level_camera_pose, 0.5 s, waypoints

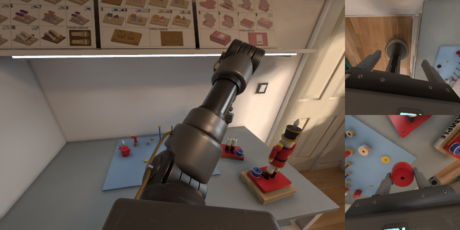R 251 428 606, -15 96 -21, 82 0 -58, 57. L -403 132 -33, 0 100 0, 9 0 100, 110. Base. Head -85 28. Camera 636, 0 47 88, 100 0 0
R563607402485596479582500442057 L399533242500600500509500600110 B500500500 E500500

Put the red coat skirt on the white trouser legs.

R591614407500600500580500441047 B501500500
